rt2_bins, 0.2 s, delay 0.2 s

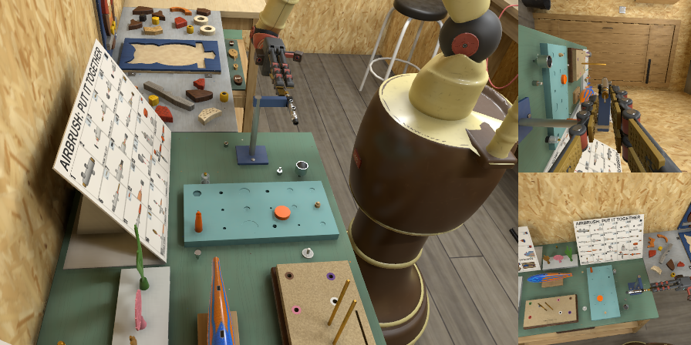R 443 -27 169, -6 100 0, -9 -1 100, 17. Base. Camera 634 854 713, -13 -72 -68, -99 9 10

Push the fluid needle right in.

0 127 128 129 134 46 128 235 128 128 128
